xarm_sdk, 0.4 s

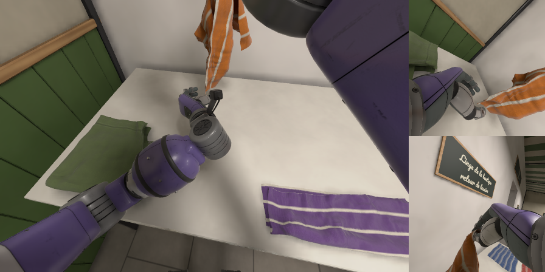R 699 -54 1306, 58 -36 -73, 23 -79 57, 0, tips 15 45 122, 21 56 125, 4 55 124, -13 52 122. L 582 5 972, 88 -40 -24, -38 -92 14, 40, tips 15 -20 124, 21 -74 125, 4 -74 125, -12 -75 122. Base. Head 0 52. Camera 170 0 1279, 62 0 -79, 0 -100 0
right.set_servo_cartesian([699.3, -54.3, 1306.4, 142.0, -22.2, 32.6])
right.set_gripper_position(0)
right.move_thumb(15.2, 45.3, 121.9)
right.move_index(20.7, 56.2, 125.4)
right.move_middle(3.6, 54.6, 124.0)
right.move_ring(-12.7, 51.6, 121.7)
left.set_servo_cartesian([582.2, 5.3, 972.3, 150.9, -73.9, 5.8])
left.set_gripper_position(351)
left.move_thumb(15.1, -19.7, 124.1)
left.move_index(21.1, -74.3, 125.4)
left.move_middle(4.0, -74.3, 125.3)
left.move_ring(-12.4, -75.1, 121.8)
base.move(0.0, 0.0, 0.0)
head.move(0.0, 52.0)

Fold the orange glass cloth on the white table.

right.set_servo_cartesian([699.3, -54.2, 1306.4, 142.0, -22.2, 32.6])
right.move_thumb(16.6, 54.5, 117.8)
right.move_index(20.3, 47.0, 122.1)
right.move_middle(3.9, 52.1, 122.9)
left.set_servo_cartesian([590.1, 2.6, 970.5, 150.9, -73.9, 5.8])
left.set_gripper_position(302)
left.move_thumb(15.1, -24.6, 124.1)
left.move_index(21.1, -71.3, 125.4)
left.move_middle(4.0, -72.3, 125.3)
left.move_ring(-12.4, -72.1, 121.8)
base.move(-0.2, -0.2, 0.0)
head.move(0.0, 52.1)
